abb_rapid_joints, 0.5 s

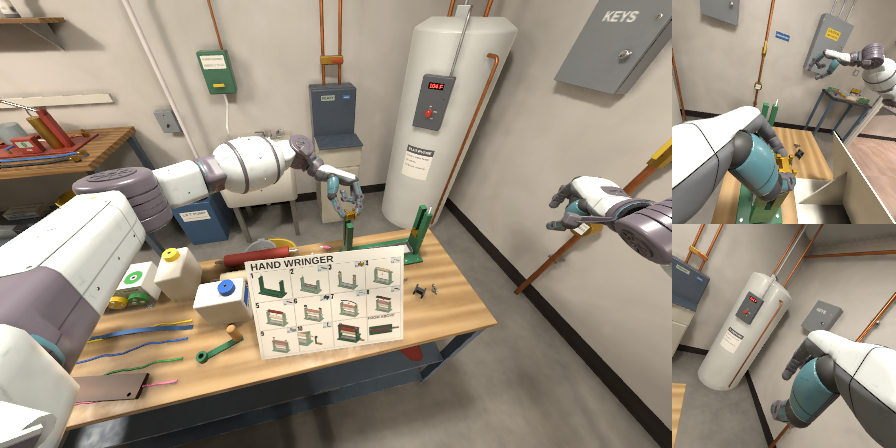R joints 19 64 0 126 24 -66 51, 654 -466 355, 45 -12 -88, 85 -23 47, 23, tips 22 28 153, 22 89 155, 9 54 92. L joints 88 37 -85 72 137 -70 -24, 690 58 262, -66 -34 -68, -47 88 1, 14, tips 22 -34 153, 23 -81 154, 9 -55 79. Torso joints 544. Base. Camera 141 13 728, 71 12 -69, 16 -99 0
T_ROB_R: MoveAbsJ [19.2,64.1,-0.2,125.9,23.9,-65.9,50.9], vmax, fine, tool0;
T_ROB_R: g_MoveTo 23.2;
T_ROB_R: Set_thumb [21.9,27.8,152.9];
T_ROB_R: Set_index [22.5,88.6,154.7];
T_ROB_R: Set_middle [8.7,54.2,92.5];
T_ROB_L: MoveAbsJ [87.8,36.6,-84.8,72.2,137.1,-70.4,-23.9], vmax, fine, tool0;
T_ROB_L: g_MoveTo 14.4;
T_ROB_L: Set_thumb [22.0,-33.6,152.7];
T_ROB_L: Set_index [23.0,-81.5,154.4];
T_ROB_L: Set_middle [8.8,-55.4,78.9];
Set_torso [544.3];
Set_base [0.0,0.0,0.0];

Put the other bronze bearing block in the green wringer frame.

T_ROB_R: g_MoveTo 23.6;
T_ROB_R: Set_thumb [21.7,28.0,152.9];
T_ROB_R: Set_index [22.7,88.4,154.7];
T_ROB_R: Set_middle [8.7,54.7,92.2];
T_ROB_L: MoveAbsJ [86.9,36.7,-84.6,71.7,136.8,-70.6,-24.7], vmax, fine, tool0;
T_ROB_L: g_MoveTo 0.6;
T_ROB_L: Set_thumb [24.7,-60.9,144.1];
T_ROB_L: Set_index [27.9,-54.9,144.8];
T_ROB_L: Set_middle [8.8,-55.4,78.8];
Set_base [0.1,-0.2,0.0];
